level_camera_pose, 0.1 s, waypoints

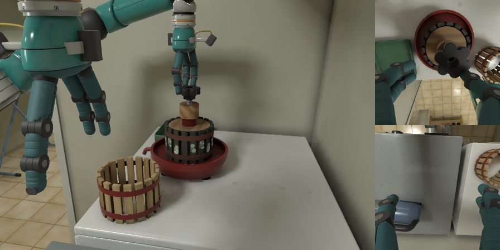R -138 142 317, 0 100 0, 11 0 99, 126, tips 0 -75 146, 12 74 147, -12 74 147. L -8 164 765, 0 100 0, -31 0 -95, 71, tips 0 45 146, 12 -44 147, -12 -44 147. Base. Camera 394, 0 34 94, 100 0 0
R465536329500600500511500599126t500500500i500500500m500500500 L498541441500600500469500405071t500500500i500500500m500500500 B500500500

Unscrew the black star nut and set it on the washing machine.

R466536329 L503541436500600500464500407072t500502500
